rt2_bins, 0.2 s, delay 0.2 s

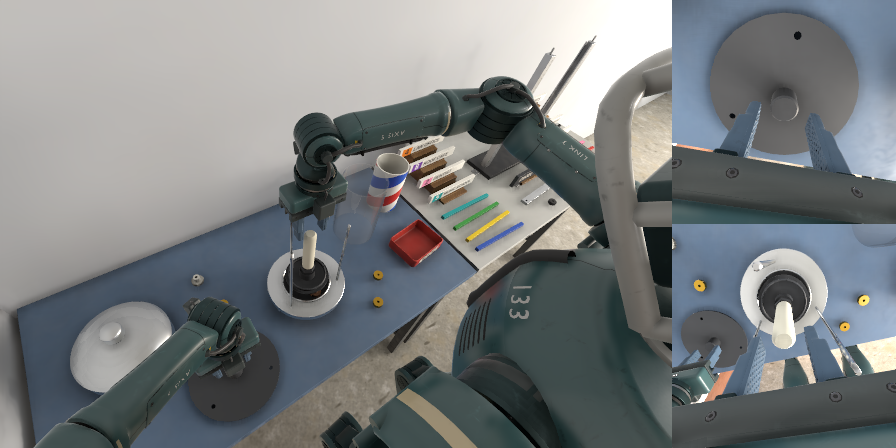R 447 85 260, 0 0 -100, -1 -100 0, 42. L 359 310 65, 1 1 -100, 0 -100 -1, 48. Base. Camera 122 315 766, 47 -43 -77, -56 -82 11

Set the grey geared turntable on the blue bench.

0 128 128 118 128 128 128 157 128 128 128 128 128 128 144 128 128 128
